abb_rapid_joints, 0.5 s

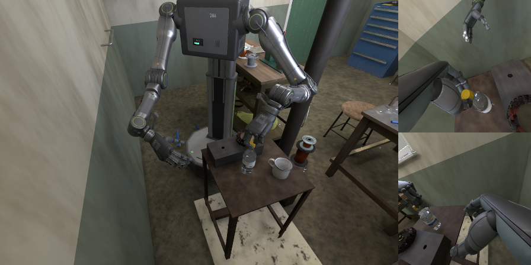R joints 55 -5 32 62 -74 -21, 684 134 914, -58 53 -62, 70 71 -6, 100, tips 18 -3 148, 25 115 150, 5 115 149, -15 116 145, -32 113 127. L joints 4 45 118 52 -76 -5, 520 409 932, 0 1 -100, -89 46 1, 22, tips 18 -34 148, 28 -73 148, 8 -74 148, -12 -51 67, -26 -50 60. Torso joints 825. Camera 1166 495 1561, -65 -37 -67, -45 89 -5
T_ROB_R: MoveAbsJ [55.0,-5.3,31.6,62.5,-73.7,-20.5], vmax, fine, tool0;
T_ROB_R: g_MoveTo 100.2;
T_ROB_R: Set_thumb [18.0,-3.1,147.9];
T_ROB_R: Set_index [24.9,114.9,149.6];
T_ROB_R: Set_middle [4.8,114.9,149.1];
T_ROB_R: Set_ring [-14.8,115.6,144.7];
T_ROB_R: Set_little [-32.3,113.2,127.2];
T_ROB_L: MoveAbsJ [4.0,44.9,118.2,52.3,-76.4,-4.8], vmax, fine, tool0;
T_ROB_L: g_MoveTo 21.8;
T_ROB_L: Set_thumb [18.5,-33.6,148.0];
T_ROB_L: Set_index [28.1,-72.6,148.4];
T_ROB_L: Set_middle [7.6,-73.8,148.1];
T_ROB_L: Set_ring [-12.3,-50.9,66.8];
T_ROB_L: Set_little [-26.3,-49.5,60.3];
Set_torso [824.8];

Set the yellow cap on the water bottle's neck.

T_ROB_R: MoveAbsJ [55.2,-5.3,31.2,62.6,-73.6,-20.7], vmax, fine, tool0;
T_ROB_R: g_MoveTo 100.4;
T_ROB_R: Set_thumb [18.0,-3.6,148.6];
T_ROB_R: Set_middle [4.8,114.7,149.0];
T_ROB_R: Set_ring [-14.8,115.5,144.7];
T_ROB_R: Set_little [-33.4,115.5,125.8];
T_ROB_L: MoveAbsJ [13.2,45.2,99.3,81.2,-91.5,-59.8], vmax, fine, tool0;
T_ROB_L: g_MoveTo 7.4;
T_ROB_L: Set_thumb [21.0,-65.3,136.9];
T_ROB_L: Set_index [25.5,-57.8,143.1];
T_ROB_L: Set_middle [6.5,-58.1,141.3];
T_ROB_L: Set_ring [-12.6,-51.2,66.7];
T_ROB_L: Set_little [-25.5,-48.7,61.0];
